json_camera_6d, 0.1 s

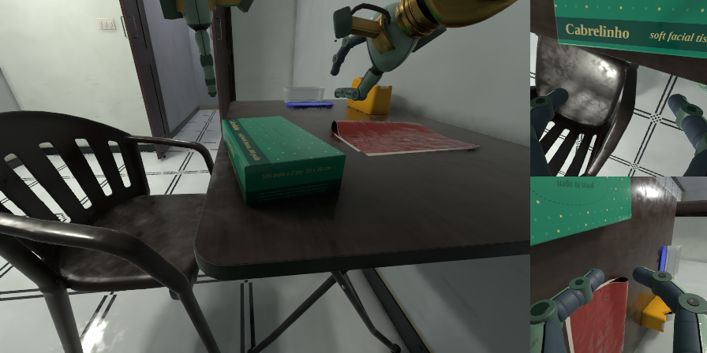R 94 -123 276, -32 11 94, -15 -99 7, 18, tips 0 -15 96, 0 14 97. L -76 -134 296, 1 73 68, 26 66 -71, 64, tips 0 38 96, 0 -37 97. Camera 143, 0 -89 -46
{"right": {"position": [0.094, -0.123, 0.276], "rotation": [-0.937, 0.117, -0.328, -0.146, -0.987, 0.065], "gripper": 0.018, "thumb": [0.000, -0.015, 0.096], "index": [0.000, 0.014, 0.097]}, "left": {"position": [-0.076, -0.134, 0.296], "rotation": [0.966, -0.188, 0.180, 0.260, 0.657, -0.708], "gripper": 0.064, "thumb": [0.000, 0.038, 0.096], "index": [0.000, -0.037, 0.097]}}

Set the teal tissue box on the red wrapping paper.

{"right": {"position": [0.094, -0.108, 0.284], "rotation": [-0.938, 0.114, -0.328, -0.144, -0.987, 0.066], "gripper": 0.018, "thumb": [0.000, -0.015, 0.097], "index": [0.000, 0.014, 0.097]}, "left": {"position": [-0.076, -0.120, 0.304], "rotation": [0.966, -0.187, 0.180, 0.259, 0.657, -0.708], "gripper": 0.064, "thumb": [0.000, 0.038, 0.096], "index": [0.000, -0.038, 0.097]}}
